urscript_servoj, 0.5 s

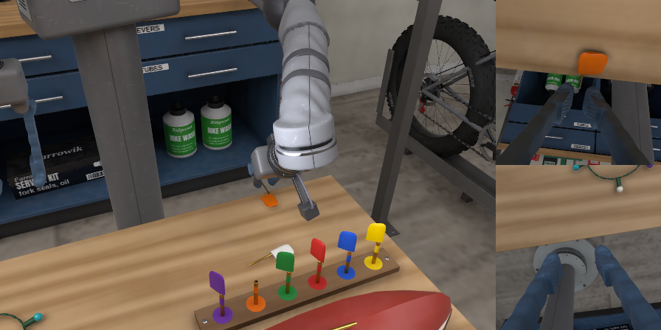R joints 102 64 -105 120 124 -101 101, 440 -300 166, 0 0 -100, -24 -97 0, 40. L joints 73 3 -93 42 158 -149 84, 495 100 24, -63 22 -75, -34 -94 0, 13. Camera 1018 -319 532, -66 48 -58, 59 81 0
servoj([1.7814, 1.1120, -1.8243, 2.0980, 2.1641, -1.7643, 1.7577]) # right
rq_move(173) # right
servoj([1.2668, 0.0559, -1.6291, 0.7392, 2.7557, -2.6075, 1.4595]) # left
rq_move(229) # left

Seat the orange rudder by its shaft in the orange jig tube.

servoj([1.7810, 1.1130, -1.8239, 2.0984, 2.1639, -1.7636, 1.7571]) # right
servoj([1.2391, 0.0414, -1.6064, 0.6812, 2.7078, -2.5766, 1.4318]) # left
